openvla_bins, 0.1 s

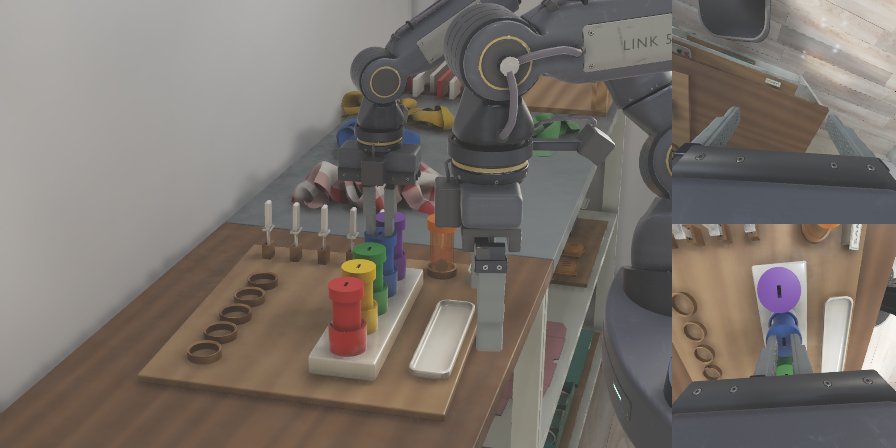R 64 2 1624, 2 93 38, 96 8 -26, 16. L 130 70 976, 2 93 38, -7 38 -92, 110. Base. Camera 758, -2 -93 -37

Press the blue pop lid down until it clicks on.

130 121 135 128 128 128 37 127 128 128 128 128 128 255 128 128 128
